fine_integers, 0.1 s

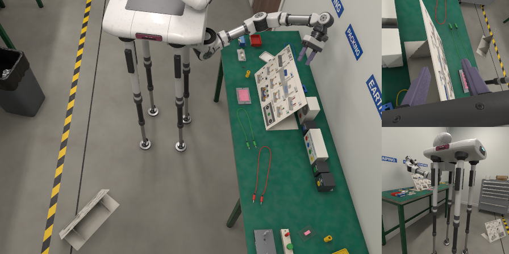R 777 -124 1143, -30 -66 -69, -86 -12 49, 50. Base. Camera 299 -1347 2375, -4 51 -86, 99 13 3
77668,-12422,114264,18980,-13714,2002,4979,0,0,0

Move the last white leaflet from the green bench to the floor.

77649,-12469,114255,18993,-13724,1989,4979,-64,1288,369
